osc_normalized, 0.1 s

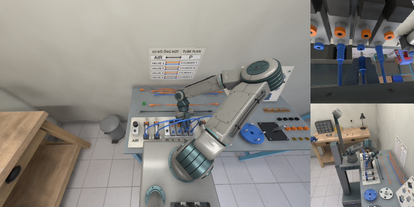R 267 -57 105, -67 -20 -71, 28 -96 0, 12. Base. Head 0 54. Camera -3 150 758, 58 0 -81, 0 -100 0

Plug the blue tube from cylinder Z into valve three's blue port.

[0.000, -0.006, -0.009, 0.001, -0.005, 0.000, 0.99, 0.000, 0.000, 0.000, 0.000, 0.000]
